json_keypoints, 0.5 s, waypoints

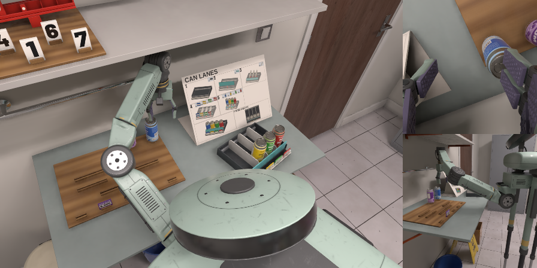R 701 -263 172, -1 0 -100, 67 74 -1, 77. Base. Camera 20 252 948, 47 -51 -72, -71 -71 4
{"arm": {"points": [702.2, -262.2, 292.2, 668.4, -298.8, 172.7, 733.2, -226.5, 171.7]}, "base": [0.0, 0.0, 0.000]}

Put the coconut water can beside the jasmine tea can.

{"arm": {"points": [746.0, -235.4, 281.8, 713.0, -271.6, 162.0, 777.9, -199.4, 161.6]}}
